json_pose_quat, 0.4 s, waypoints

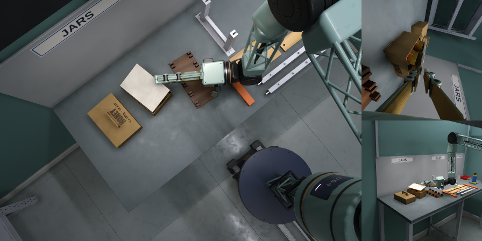R 830 249 120, 55 82 -14, -5 20 98, 16. Camera 577 350 1104, 8 -6 -99, -60 -80 0
{"arm": {"position": [0.830, 0.249, 0.120], "rotation": [0.241, 0.163, 0.737, 0.610], "gripper": 0.016}}

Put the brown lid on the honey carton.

{"arm": {"position": [0.831, 0.245, 0.102]}}
